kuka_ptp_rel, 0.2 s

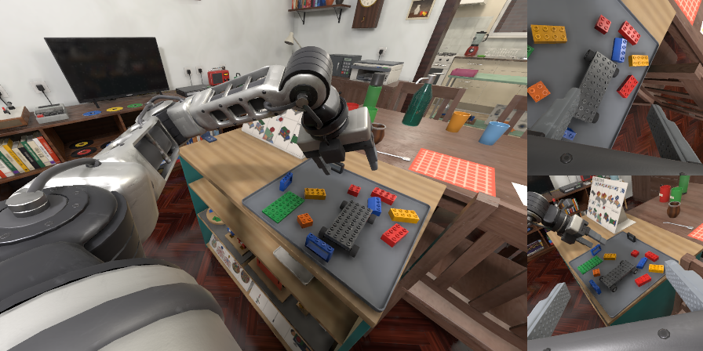R joints 66 67 -16 135 -74 66 13, 340 -134 380, 51 77 -38, 85 -53 4, 110. L joints 82 59 -62 127 -106 83 90, 453 178 214, 56 -22 -80, 28 -86 43, 78. Torso joints 319. Base. Head 46 36. Camera 101 63 428, 56 58 -59, 72 -70 0

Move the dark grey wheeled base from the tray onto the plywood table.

R: PTP_REL {A1 -0.64, A2 0.25, A3 0.19, A4 0.26, A5 -0.08, A6 -0.37, A7 -0.18}
L: PTP_REL {A1 5.88, A2 -3.53, A3 -6.04, A4 -0.29, A5 -0.35, A6 1.74, A7 -1.20}
SET_torso({t1 2.0})
